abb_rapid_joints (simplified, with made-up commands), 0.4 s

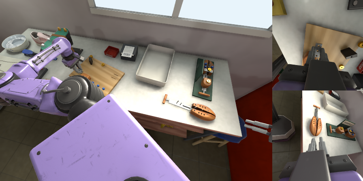R joints 85 41 65 53 136 91 3, 584 -222 135, -14 81 -56, 70 49 53, 14. L joints 101 133 66 92 -73 -89 98, 130 699 68, 0 0 -100, 94 35 0, 20. Torso joints 821. Base. Head 48 61. Camera 93 50 698, 32 36 -88, 75 -66 0
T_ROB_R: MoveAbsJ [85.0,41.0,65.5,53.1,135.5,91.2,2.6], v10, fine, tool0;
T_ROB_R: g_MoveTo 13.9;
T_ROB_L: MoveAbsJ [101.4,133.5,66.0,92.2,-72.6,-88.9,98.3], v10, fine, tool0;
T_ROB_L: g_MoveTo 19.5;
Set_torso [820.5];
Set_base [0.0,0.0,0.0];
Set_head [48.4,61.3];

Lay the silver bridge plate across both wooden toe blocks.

T_ROB_L: MoveAbsJ [95.0,136.1,73.6,114.8,-69.8,-95.9,108.0], v300, fine, tool0;
T_ROB_L: g_MoveTo 0.4;
Set_head [48.3,61.3];
